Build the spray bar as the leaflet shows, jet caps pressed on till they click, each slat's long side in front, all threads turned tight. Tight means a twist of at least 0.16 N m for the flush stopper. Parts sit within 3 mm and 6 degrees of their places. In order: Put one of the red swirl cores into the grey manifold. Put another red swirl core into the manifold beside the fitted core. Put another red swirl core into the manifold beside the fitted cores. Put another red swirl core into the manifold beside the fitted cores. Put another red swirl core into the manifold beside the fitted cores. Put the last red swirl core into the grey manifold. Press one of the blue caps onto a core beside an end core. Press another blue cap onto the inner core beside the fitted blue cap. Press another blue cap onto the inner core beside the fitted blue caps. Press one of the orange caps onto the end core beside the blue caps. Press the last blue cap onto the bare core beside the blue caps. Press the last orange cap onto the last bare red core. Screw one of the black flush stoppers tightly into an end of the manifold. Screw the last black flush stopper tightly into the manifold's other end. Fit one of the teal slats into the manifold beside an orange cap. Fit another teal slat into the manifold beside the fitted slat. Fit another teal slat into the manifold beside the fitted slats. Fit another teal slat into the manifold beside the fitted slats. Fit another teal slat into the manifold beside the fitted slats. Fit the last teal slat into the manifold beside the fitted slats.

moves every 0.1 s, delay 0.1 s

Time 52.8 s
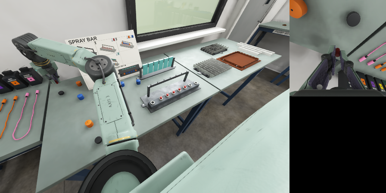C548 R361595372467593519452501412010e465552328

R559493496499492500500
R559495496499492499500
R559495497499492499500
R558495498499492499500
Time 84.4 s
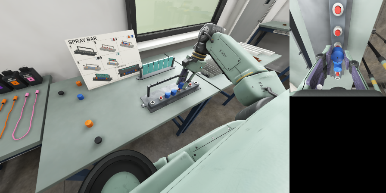C548 R555591357477597488548500412028e572552276

R502511501
R502513500
R501510500
R498505499
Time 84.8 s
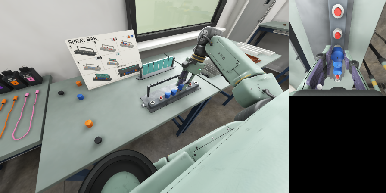C548 R556595357477597487548500412028e573554276

R496502498
R496501497502500497500
R496502498504500495500
R496503498505500491500
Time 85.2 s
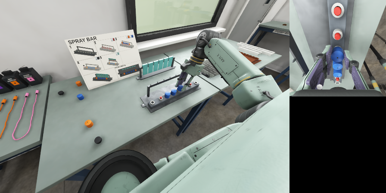C548 R555596356479597489548500412028e573553275

R497505498506500489500
R497506499506500489500
R498507499505500490500
R499508500503500494500
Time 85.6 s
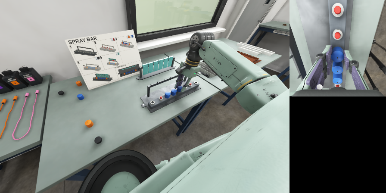C548 R554598356494600497548500412028e574551270

R500508500
R500510500
R500511500
hold
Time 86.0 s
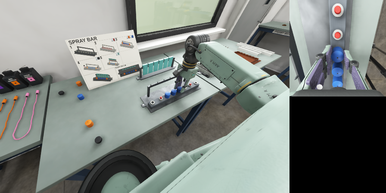C548 R554599356500600501548501412028e574550269

hold
R500508500
R500505500
hold
R500504500
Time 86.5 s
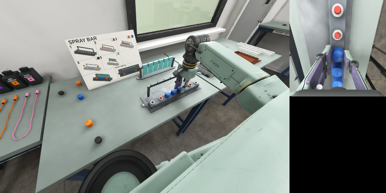C548 R554599356500600500548500412028e574550268

hold
hold
R500500500500500500500
hold
hold
hold
R500500500500500500511
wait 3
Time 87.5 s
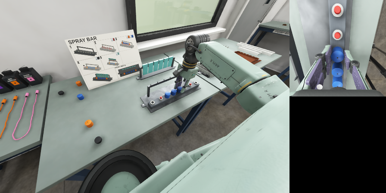C548 R554599356500600500548500412037e574550268

R500496500
R500486500
R497473499500500500509
R490461496
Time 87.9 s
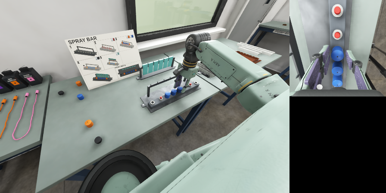C548 R554596356500600500548500412039e574549268

R479459491e493484502
R466468486e496492502
R456481482e498497502
R450492479e499498501
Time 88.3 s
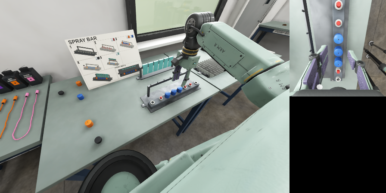C548 R546581353500600501548501412048e572543269

R449499478e499501504
R449504478
R450506478499500501500
R448506478e496499512
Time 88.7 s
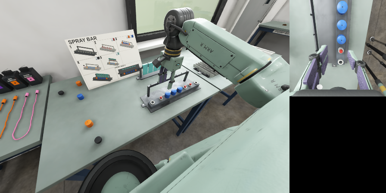C548 R522580343501600501548500412048e570542270

R449506479e495500516
R448507479e494502520
R448507478e492506526
R449506478e489501527
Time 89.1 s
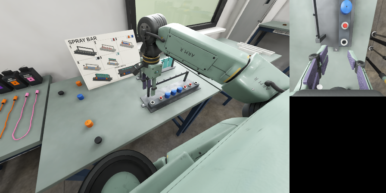C548 R504582335500600501548500412048e569541275

R450506478e484493525
R449506478e481498532
R448507478e478500536
R448507479e474499538
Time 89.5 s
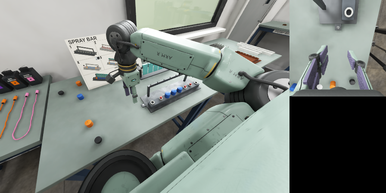C548 R480584325500600500548500412048e560540291

R449506479e469499539
R449506478e464497538
R448506478e459500540
R449506479e455505541
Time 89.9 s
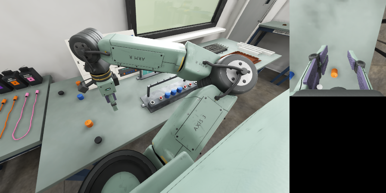C548 R459587316500600500548500412048e545539307

R450506480e451509539
R450508479e449502532
R456511481e453506527
R469514486e465512521
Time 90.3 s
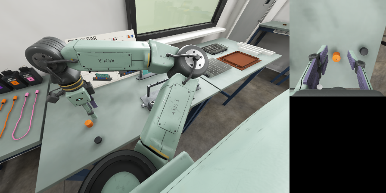C548 R441590309500600500548500412048e530540319

R482516492e479513514
R493510498
hold
hold
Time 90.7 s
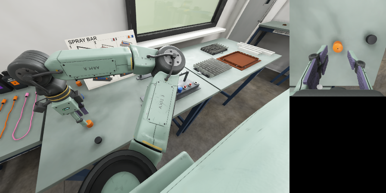C548 R432595305500600500548500412048e519544325

hold
R502509500
R503519501
R502524501
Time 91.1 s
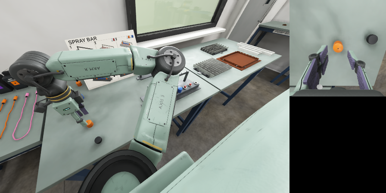C548 R432598305500600500548500412048e520546326

R501521501
R500517500
R500511500
R500506500
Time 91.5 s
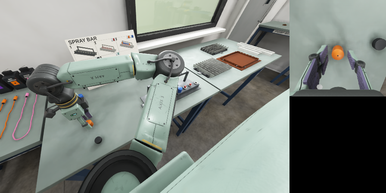C548 R432605305500600500548500412048e520549326

hold
hold
R500500500500500500467
hold
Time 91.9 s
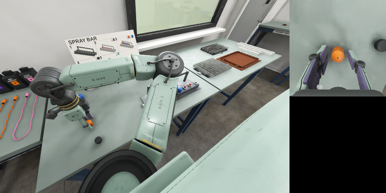C548 R432607305500600500548500412048e520549327

hold
hold
hold
hold
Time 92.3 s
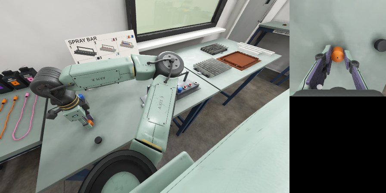C548 R432607305500600500548500412029e520549327

hold
hold
hold
hold
R503487501
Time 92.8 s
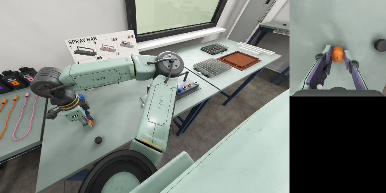C548 R432607305500600500548500412028e520549327

R509475503
R524472509499500502500
R540479515498500503500
R550487519497500504500
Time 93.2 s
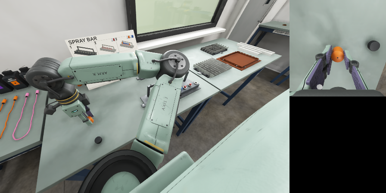C548 R437599307499600500548501412028e526548324

R552492520498500503500
R553494521498500503500e555512461
R554495521498500503500e551507455
R554494521498500503500e546501451
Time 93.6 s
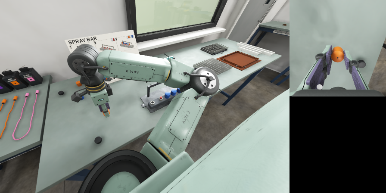C548 R458595315493600497548501412028e550556311

R554494521498500503500e539504453
R552494520498500503500e531498454
R553495521498500503500e526494453
R554494520498500503500e521493456
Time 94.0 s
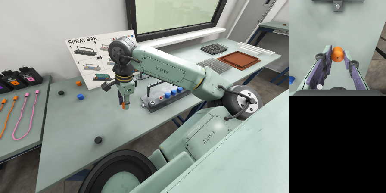C548 R483592324486599493548501412028e569557286

R552494520498500503500e514493464
R552494521498500503500e511493469
R553494521498500503500e507490473
R553495520498500503500e505492478
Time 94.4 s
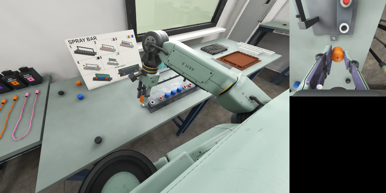C548 R502590331482598490548500412028e574555275

R550497519499500502500e503496486
R538503515499500501500e501496492
R525509510499500501500e500493493
R512509506e500494494
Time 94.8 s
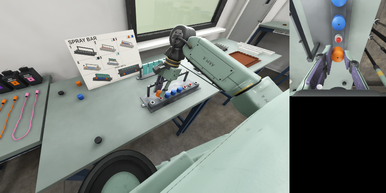C548 R523589339477597487548500412028e575552268

hold
R500500500
hold
hold
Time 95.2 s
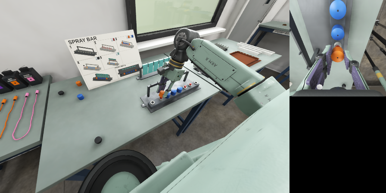C548 R525591340477597488548500412028e575551267

hold
R501506501
R501512501
R501513501
R500510500
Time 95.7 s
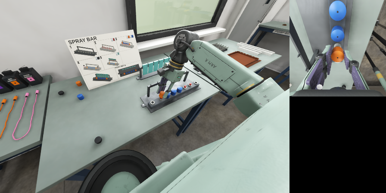C548 R525593340477597487548500412028e575553267

R498506499
R496503497501500499500
R496501498502500497500
R496501498503499495500
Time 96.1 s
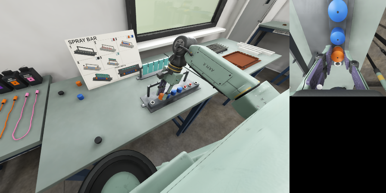C548 R525596340479597489548500412028e576553266

R496503498505499491500
R496505498506500489500
R497506498506500488500
R498507499505500490500
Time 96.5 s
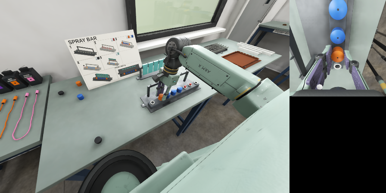C548 R524597339490599495548500413028e575550265

R499508499503500495500
R500508500
R500510500500500500500
R500511500
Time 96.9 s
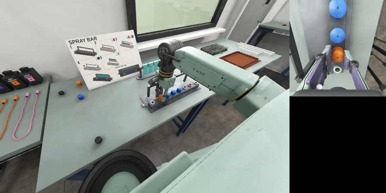C548 R523599339500600501548501413028e574548265

hold
R500510500
R500508500
R500505500
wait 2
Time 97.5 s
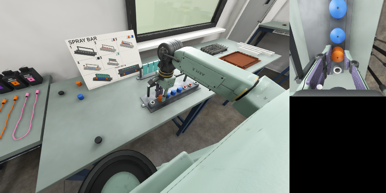C548 R523599339500600501548501413028e574547265

R500500500500500500500
hold
hold
hold
R500500500500500500511
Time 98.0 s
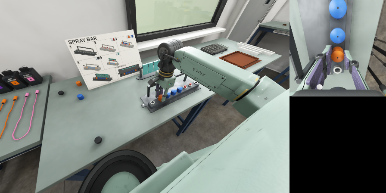C548 R523599339500600501548501412028e574547265

hold
hold
hold
hold
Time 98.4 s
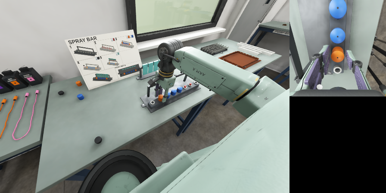C548 R523599339500600501548501412039e574547265

R500491500499500500500
R499480500499500500509
R495466501
R488456502e492487511
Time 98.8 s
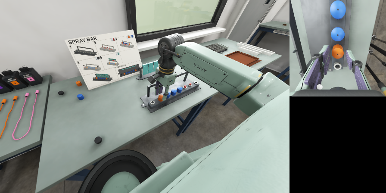C548 R523593339500600500548500412041e574546265

R474459504e490492524
R460468506e487496535
R450484508e483497541
R446495509e480497542
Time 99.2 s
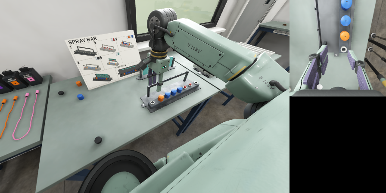C548 R509578342500600500548500412048e568541278

R445504509e478499542
R445508508e476501541
R445510508e474505542
R445510508e470502540
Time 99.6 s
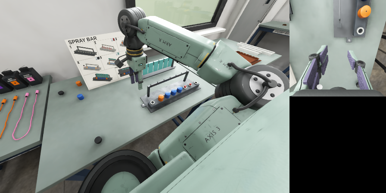C548 R489579345500600500548499412048e560541291

R446510508
R446510507
R446510506
R444510506
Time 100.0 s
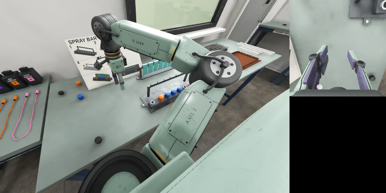C548 R463584348501600499548499412048e543540310

R445510505e459503529
R446510504e458513531
R446510502e457512527
R445510501
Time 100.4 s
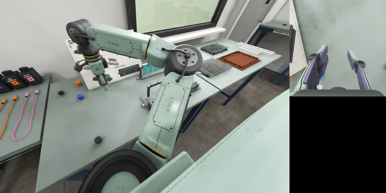C548 R443588350501600499548499412048e529541319

R445510500
R445510500
R445510499
R447510498
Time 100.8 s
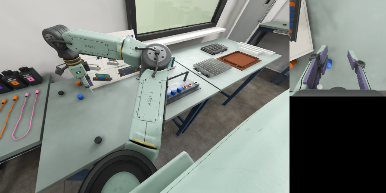C548 R420592350501600499548499412048e509543327

R455508498
R466506499
R481503500
R493502500
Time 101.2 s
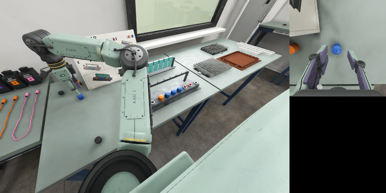C548 R403595349501600500548499412048e490545330

hold
hold
R501509500
R501519500
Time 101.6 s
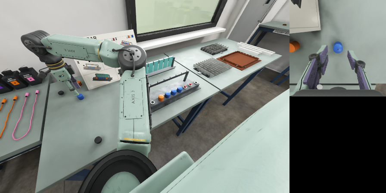C548 R403596349500600500548500412048e490545330

R501524500
R500522500
R500516500
R500511500
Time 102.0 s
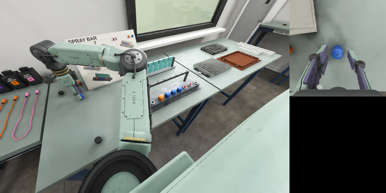C548 R403605349500600500548500413048e491549332

R500506500
hold
hold
R500500500500500500467
hold
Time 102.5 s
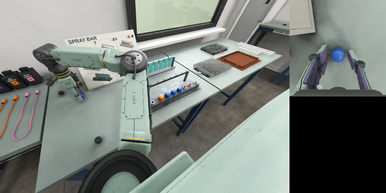C548 R403607349500600500548500412048e491550332

hold
hold
hold
hold
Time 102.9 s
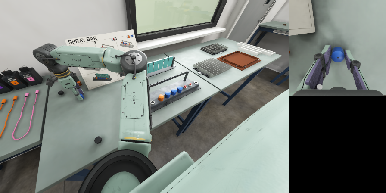C548 R403607349500600500548500412029e491550332

hold
hold
hold
hold
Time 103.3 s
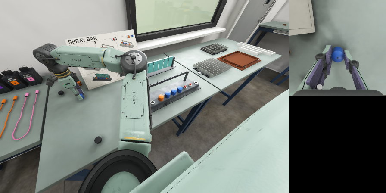C548 R403607349500600500548500412028e491550332

R503486501
R509474504500500501500
R525470510
R541476516499500502500
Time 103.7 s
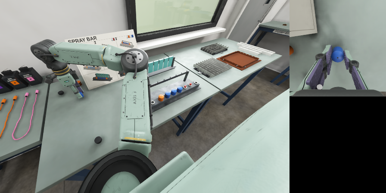C548 R404601350500600500548500412028e493548331

R552483520498500502500
R554488521498500502500
R554491518498500502500
R555490515
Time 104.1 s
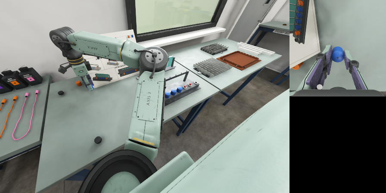C548 R423593357496600499548501412028e510546328

R556490513499500501500
R556490510499500502500
R557491507498500502500
R558490505
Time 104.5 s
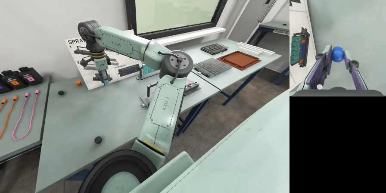C548 R447589362493600497548501412028e529547322

R557490503498500501500
R558490501499500502500
R557491500499500502500
R558490500498500502500
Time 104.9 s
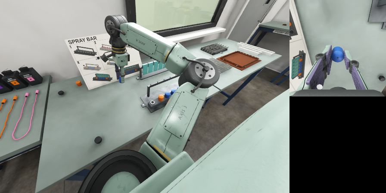C548 R470585364490599495548501412028e545549313

R557491500e527501474
R558491500498500501500e524490469
R558490499499500501500e521489470
R558489500499500502500e519496474
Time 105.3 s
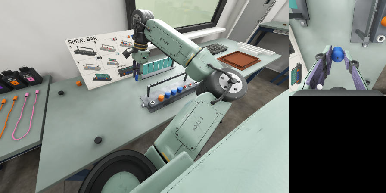C548 R494581363487599493548500413028e557549301

R558490500499500502500e517500476
R559491500498500502500e512491476
R557491500e508489479
R557490500499500501500e507495485
